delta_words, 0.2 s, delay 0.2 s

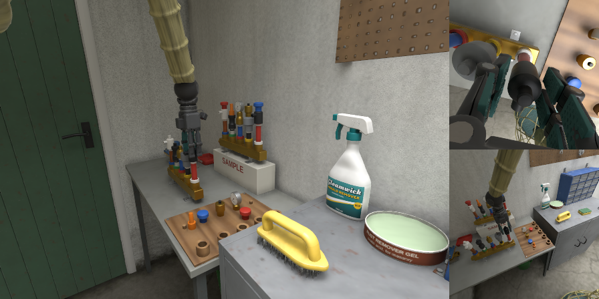R -134 244 841, 1 100 0, 52 -1 -85, 43. Camera 449, -1 28 96, 100 4 0

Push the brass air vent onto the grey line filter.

R right 13 up 62 near 16
